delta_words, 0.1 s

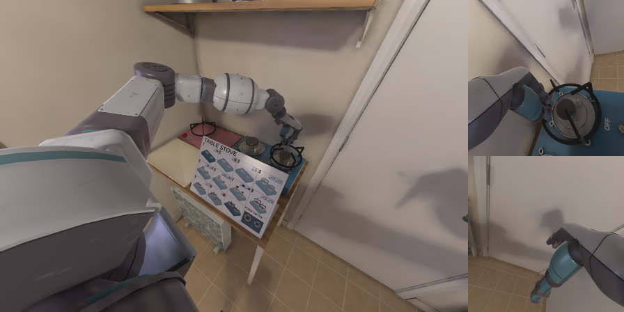R 652 443 162, 0 100 0, 71 0 71, 119, tips 21 -14 152, 30 130 154, 6 130 154. L 278 494 661, -1 100 7, -99 0 -13, 0, tips 22 -46 153, 30 -67 155, 6 -67 154. Base. Head 45 42. Camera 688, 0 67 74, 100 0 0

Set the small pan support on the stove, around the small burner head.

R right 0i500500500m500500500 L left 1 down 4 tipaway 0t502476491i499518492m500507497 B500500500
